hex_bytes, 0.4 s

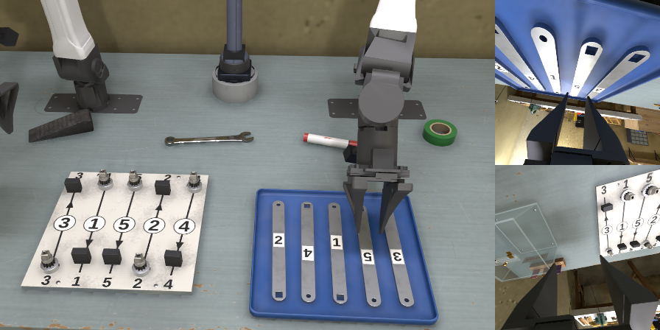R -399 477 641, -1 97 -26, 100 -1 -6, 75. L 182 603 549, -4 73 -68, 100 -1 -7, 31. Camera 1468, 0 66 75, 100 1 0

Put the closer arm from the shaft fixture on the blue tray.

80080080080080080000067482A4EE80487981101A
